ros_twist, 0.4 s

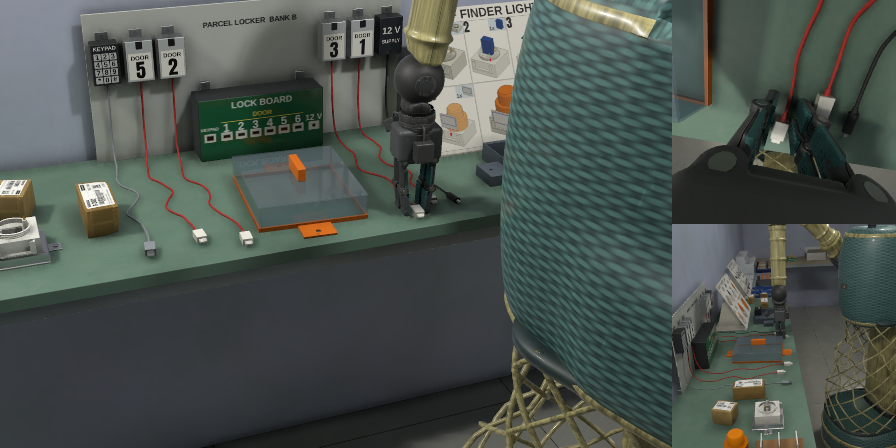R 529 -90 18, 0 0 -100, -40 -92 0, 25. Camera -577 1006 780, 68 -57 -46, -63 -77 1

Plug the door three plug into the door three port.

twist: {linear: {x: 0.000, y: 0.001, z: 0.000}, angular: {x: 0.00, y: 0.00, z: 0.00}}
gripper: {position: 0.000}
